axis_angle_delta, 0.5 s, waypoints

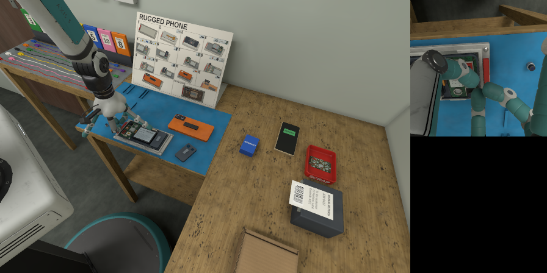R 383 187 42, 1 -2 -100, 59 81 -1, 9, tips 0 -13 131, 110 -36 132, 8 10 131, -8 10 131, -109 -35 133. Base. Camera 235 -355 604, 47 40 -79, 69 -72 4

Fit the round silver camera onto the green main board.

position: -1.6 4.6 -0.1; rotation: 0.01 0.02 1.00 47.6; gripper: 1.3; thumb: 0.0 -0.2 0.2; index: 0.3 -0.1 -0.3; middle: 0.1 0.2 0.1; ring: -0.1 0.2 0.1; little: -0.3 -0.1 -0.3
base: 0.0 0.0 0.0
